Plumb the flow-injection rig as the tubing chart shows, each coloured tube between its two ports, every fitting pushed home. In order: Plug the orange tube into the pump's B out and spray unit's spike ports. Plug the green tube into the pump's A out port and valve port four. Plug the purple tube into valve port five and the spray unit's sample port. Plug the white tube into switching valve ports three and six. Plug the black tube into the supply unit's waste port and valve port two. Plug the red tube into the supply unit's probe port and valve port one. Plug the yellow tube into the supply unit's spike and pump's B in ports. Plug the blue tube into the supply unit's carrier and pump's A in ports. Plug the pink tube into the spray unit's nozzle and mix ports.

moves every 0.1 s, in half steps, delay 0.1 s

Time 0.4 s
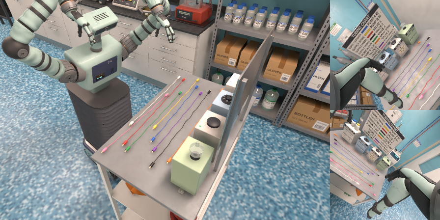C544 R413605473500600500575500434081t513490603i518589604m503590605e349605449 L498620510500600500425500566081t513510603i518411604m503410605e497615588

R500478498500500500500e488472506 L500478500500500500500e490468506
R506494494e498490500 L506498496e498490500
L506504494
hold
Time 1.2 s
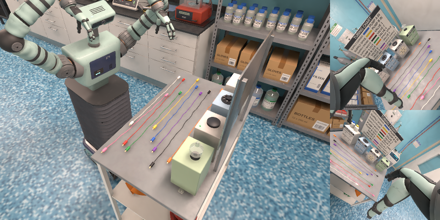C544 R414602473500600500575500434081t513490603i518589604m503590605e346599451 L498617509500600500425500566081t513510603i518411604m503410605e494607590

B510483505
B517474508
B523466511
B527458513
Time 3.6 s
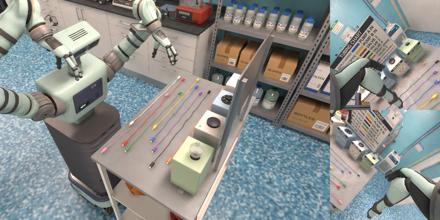C544 R419602401500600500584500445081t513490603i518589604m503590605e355599370 L497617449500600500416500555081t513510603i518411604m503410605e482607528

Li499500500m500507500
Li497500500m500525495
Li496500500m501545478
Li496500500m502545461
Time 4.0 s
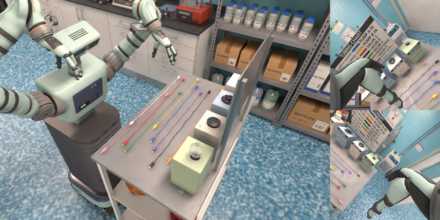C544 R419602401500600500584500445081t513490603i518589604m503590605e355599370 L497617449500600500416500555075t513510603i515411604m504435600e482607529

Lm501528463
Lm500510478
Lm501503493
Lm500501497
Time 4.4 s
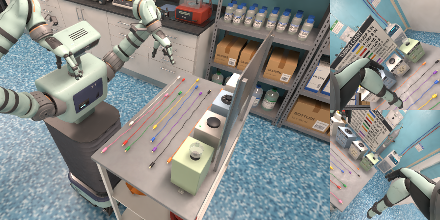C544 R419602401500600500584500445081t513490603i518589604m503590605e355599371 L497617449500600500416500555060t513511603i513412604m505463565e482607529

hold
Ri499500500m500493500
Ri497500500m500474495
Ri496500500m501455478
Ri496500500m502455461
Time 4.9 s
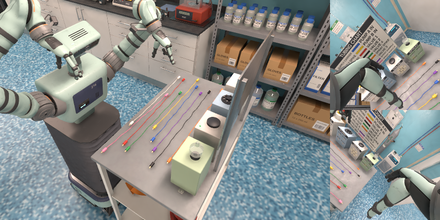C544 R419602401500600500584500445081t513490603i517589604m503581605e355599371 L497617449500600500416500555060t513511603i513412604m505464563e482607529

Rm501472463
Rm500491479
Rm501499492
Rm500500497
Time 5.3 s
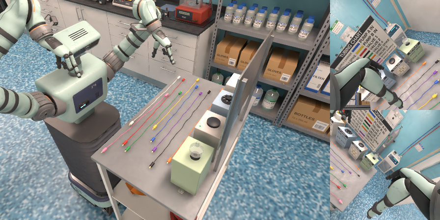C544 R419602401500600500584500445060t513489603i513588604m505537565e355599371 L497617449500600500416500555060t513511603i513412604m505464563e482607529

hold
R500500502
R506504504502498502500
R514512508506496504500e510500498
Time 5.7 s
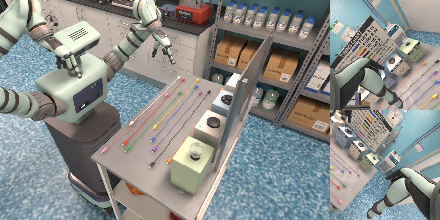C544 R419603402499600501584501446060t513489603i513588604m505537563e356599370 L497617449500600500416500555060t513511603i513412604m505464563e482607529

R520520515508496506500e514498500
R525526521510494508500e520498499
R531534525514492510500e524500497
R535542531520492511500e528502495
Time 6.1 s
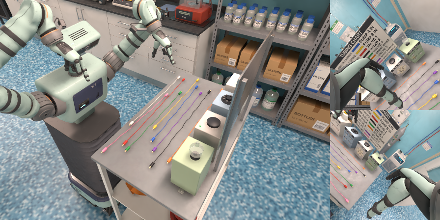C544 R425609406492599508586511450060t513489603i513588604m505537563e359598370 L497617449500600500416500555060t513511603i513412604m505464563e482607529

R539550539528494513500e532504495
R540556549534494515500e538504495
R542560557541496517500e542506493
R540562567549502520500e544508493
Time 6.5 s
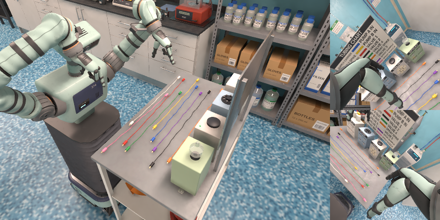C544 R434622417479593531585533459060t513489603i513588604m505537563e368599370 L497617449500600500416500555060t513511603i513412604m505464563e482607529

R538562577557510524500e548512492
R537558581565518530500e552516490
R541552583573528534500e554520490
R547546584577540540500e556526488
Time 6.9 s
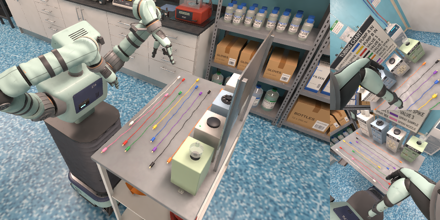C544 R442633434468567567572563471060t513489603i513588604m505537563e376601369 L497617449500600500416500555060t513511603i513412604m505464563e482607529

R556540576578552549500e560532488
R568538564580564559500e560536486
R583544545578578569500e560542486
R597558523574590578500e560548488
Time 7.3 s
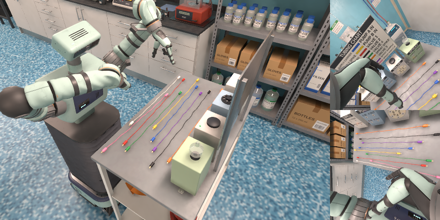C544 R460642452499499600523597501060t513489603i513588604m505537563e393609367 L497617449500600500416500555060t513511603i513412604m505464563e482607529

R612570500569602588500e560550492
R619562480567610594500e554546496
R611538470565608590500e546534503
R597514467567600580500
